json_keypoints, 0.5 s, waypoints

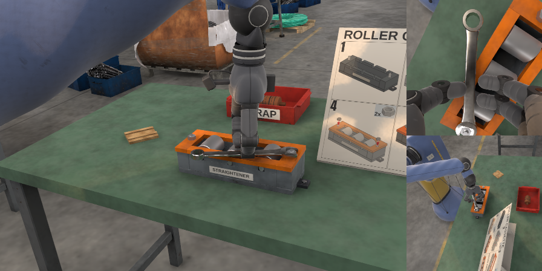R 751 -226 930, -6 4 -100, 70 72 -1, 15, tips 0 -23 162, 15 15 160, -15 15 160. Base. Camera 212 -724 1306, 59 69 -42, 73 -68 -8
{"arm": {"points": [757.6, -231.5, 1049.7, 738.4, -238.9, 930.2, 763.1, -213.7, 929.9], "thumb": [0.0, -23.0, 162.0], "index": [15.2, 15.0, 160.5], "middle": [-15.2, 14.6, 160.1]}, "base": [0.0, 0.0, 0.000]}

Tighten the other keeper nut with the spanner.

{"arm": {"points": [784.3, -215.3, 1051.8, 770.7, -213.4, 932.1, 788.4, -204.0, 932.0], "thumb": [0.0, -9.0, 154.1], "index": [15.2, 15.1, 160.4], "middle": [-15.2, 14.3, 160.0]}, "base": [0.1, 0.0, 0.000]}
